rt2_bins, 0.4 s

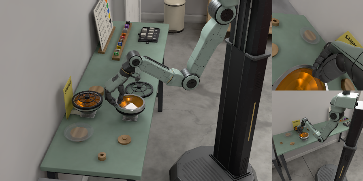R 625 -115 111, -8 0 -100, 97 -22 -8, 4, tips 19 43 148, 27 67 149, 5 66 150, -16 61 146. Base. Camera 1364 1588 1404, -38 -75 -55, -89 45 -1

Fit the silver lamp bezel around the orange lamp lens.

0 128 128 130 128 128 128 243 128 115 132 129 135 130 128 133 130 128 128 128 128 128 128
